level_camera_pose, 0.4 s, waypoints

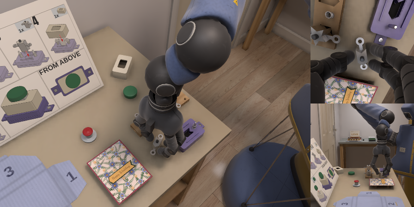R 41 619 324, 1 100 0, 82 0 -57, 25, tips 0 -25 177, 15 22 178, -15 23 179. Base. Camera 665, 5 81 59, 100 -6 0
R510655331501600500582500443025t500500500i500500500m500500500 B500500500

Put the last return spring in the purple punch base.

R510646333501600500582500443019t500503499i500498500m500497499
